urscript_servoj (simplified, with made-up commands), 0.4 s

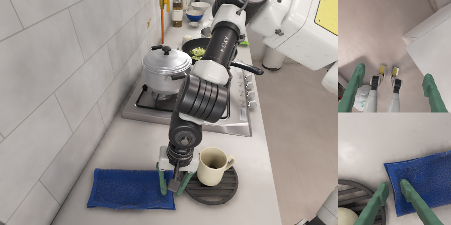R joints -24 136 39 99 -54 12 85, 623 -424 879, 14 0 -99, 82 -56 12, 26. L joints 163 -2 -111 94 -64 38 -172, 512 -17 1035, 0 0 -100, 0 -100 0, 124. Torso joints 347. Camera 791 -181 1456, -40 -62 -67, -84 55 0
right: servoj([-0.4212, 2.3671, 0.6808, 1.7266, -0.9491, 0.2060, 1.4780])
right: rq_move(201)
left: servoj([2.8450, -0.0375, -1.9419, 1.6419, -1.1182, 0.6585, -3.0097])
left: rq_move(0)
set_torso([0.347])

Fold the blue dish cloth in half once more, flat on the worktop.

right: servoj([-0.4328, 2.3691, 0.6794, 1.7207, -0.9409, 0.2027, 1.4766])
left: servoj([2.8442, -0.0395, -1.9435, 1.6380, -1.1183, 0.6600, -3.0121])
